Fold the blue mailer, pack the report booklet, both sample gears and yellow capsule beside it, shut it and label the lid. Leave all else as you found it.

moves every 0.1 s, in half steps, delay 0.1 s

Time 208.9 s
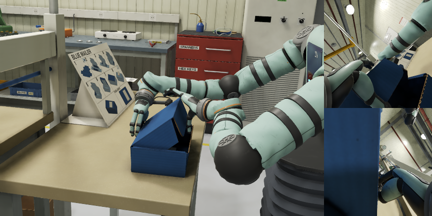C517 R482599505484591462481460411007t512530604i518549605m503549605e563570554 L512583505451573547553568449080t513530590i518397596m503396597e536565399

L505510497477500476500i500513507m500513507
Ri500499500 L507510497476500478500t499500500i500512505m500512504e476464515
L507510497478502479500t500499501i500502501m500501500e476462515
Ri499499500 L505512497478502479500t499495504i500502500e478466515
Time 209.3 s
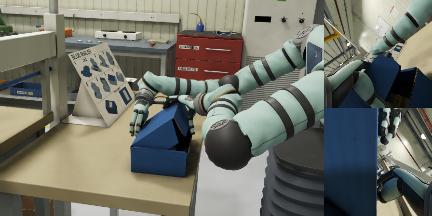C517 R482599505484591462481460410007t513530604i518549605m503549605e563570554 L513586504465588533563548439080t514530590i518409603m504412605e531558402

L505514497477500476500t499493505i500503501m500498500e479468520
L505508497482500481500t499492506
L504502499t499494504
Ri500501500
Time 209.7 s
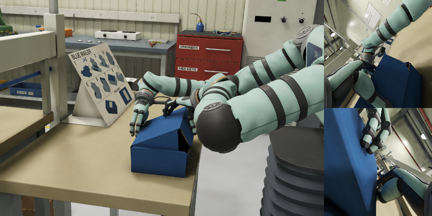C517 R482599505484591462481460411007t513530604i517548605m503549605e563570554 L514589503478595521568530433080t514525595i518410603m504410604e528554404

Rt500499500 Lt498496502i499505502m500502501
Lt498496502i499506502m500503501
hold
Lt499497501i500507502m500503500
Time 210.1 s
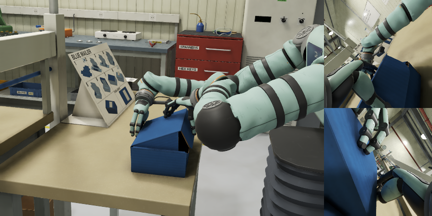C517 R482599505484591462481460410007t513529604i517549605m503549605e563570554 L514589503479595521568530433080t514521597i518411604m504412605e528554404

Rt500500501i501500500
L506498499502500502500m500502500
L523494497508500510500t498496502i500507502m500503500
L540490495515498516500
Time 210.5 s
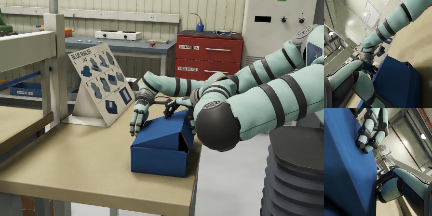C517 R482599505484591462481460411008t513529605i518549605m503549605e563570554 L515589503477595522568532434080t514520597i518414605m504414605e529556404

L546490494518498519500t499495503
L545492494518498519500
Rt500501499i499500500 L541496491516500518500e525534487
L537500490515500516500e524530485
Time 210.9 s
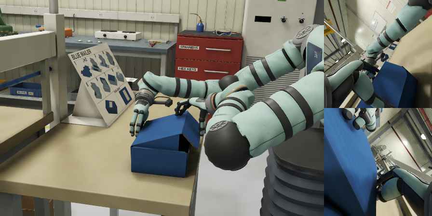C517 R482599505484591462481460411008t513529605i518549605m503549605e563570554 L524587502464587534563549440080t513515600i518418606m504417605e535565401

L528506492518500519500e527530481
L514506493518500520500
Rt500499500 L500496500498500498500t500499501i500498500m500497501
Lt500498501i500498500
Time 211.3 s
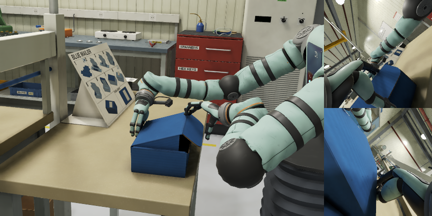C517 R482599505484591462481460411007t513530604i517549605m503549605e563570554 L528588501455579542557562446080t513515600i518419606m504417605e539570399

Lt500496501i500499500m500498500
Lt500496501i500502500m500501500
Lt500496501
Lt500496501i500503500
